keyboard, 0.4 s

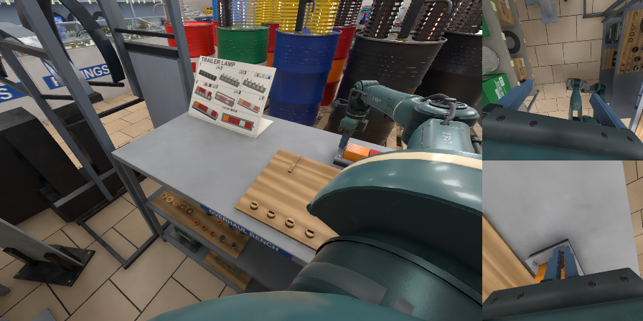R 400 429 608, 1 100 0, 70 -1 72, 8. L -515 120 -33, 1 100 1, 77 -1 64, 110. Base. Head -40 40. Camera 476, 0 65 76, 100 0 0

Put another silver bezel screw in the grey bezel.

R> f3 x8
